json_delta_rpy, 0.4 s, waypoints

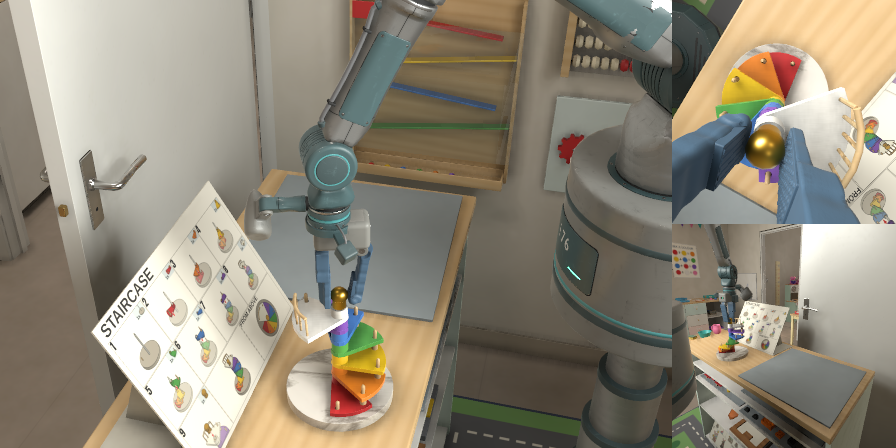R 565 24 208, 0 1 -100, 100 -9 -1, 26. Base. Camera 711 1055 1044, -12 -82 -56, -99 15 -1

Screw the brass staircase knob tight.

{"arm": {"position": {"x": -8.1, "y": -11.7, "z": -2.6}, "rotation": {"roll": -0.8, "pitch": 0.1, "yaw": -55.3}, "grip": 0.00}, "base": {"forward": 0.0, "left": -0.2, "turn_left": 0.0}}
